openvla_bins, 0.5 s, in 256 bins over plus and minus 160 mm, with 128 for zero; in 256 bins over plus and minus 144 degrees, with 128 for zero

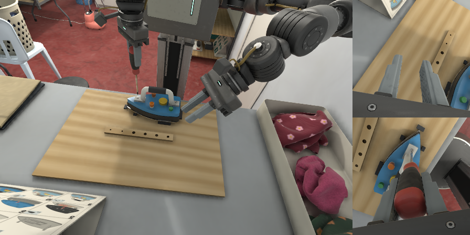R -139 -196 587, -10 65 75, -59 -65 48, 29. L 33 -11 451, -76 55 36, -25 -75 61, 26. Camera 1367, 11 -65 -75

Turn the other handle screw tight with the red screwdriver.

150 99 93 131 112 110 1 128 128 128 128 128 128 60
